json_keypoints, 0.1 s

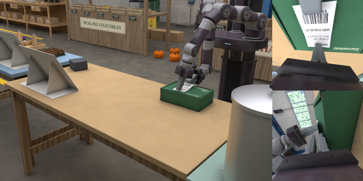R 507 52 100, 98 15 -15, -15 -2 -99, 15. L 612 65 96, 24 -12 -96, 12 99 -10, 0. Base. Camera 1787 1015 662, -62 -69 -36, -74 67 0
{"right": {"points": [389.2, 34.1, 118.6, 509.1, 52.1, 117.4, 503.9, 51.4, 83.0]}, "left": {"points": [583.4, 80.0, 211.2, 613.5, 75.2, 94.7, 611.2, 55.4, 96.6]}, "base": [0.0, 0.0, 0.000]}

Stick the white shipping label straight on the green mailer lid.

{"right": {"points": [388.9, 34.3, 118.7, 508.7, 52.3, 117.3, 503.6, 51.6, 83.4]}, "left": {"points": [582.8, 79.8, 207.6, 612.8, 75.1, 91.1, 610.5, 54.9, 93.1]}, "base": [0.0, 0.1, 0.000]}
